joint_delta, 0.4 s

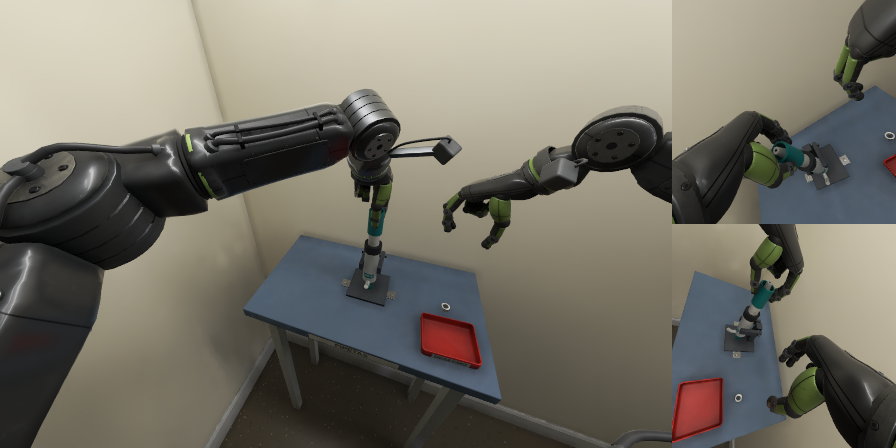R joints 7 101 18 115 108 -71 5, 390 -356 220, -1 0 -100, 91 41 0, 56, tips 15 12 124, 24 82 125, 6 82 125, -10 40 66, -22 39 60. L joints 114 -8 -87 71 84 -74 53, 471 -196 231, -1 -1 -100, -86 51 0, 24, tips 15 -28 124, 24 -66 125, 6 -67 125, -10 -41 57, -21 -41 52. Torso joints 298. Base. Camera 108 -24 485, 80 -19 -57, -23 -97 0

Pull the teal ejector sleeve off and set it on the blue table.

R501498499501498500500500t500500500i500500500m500500500r501500500l500499500 L566480517414573472436485t502470488i498517495m500517493r499499499l500499499 T501 B500500500
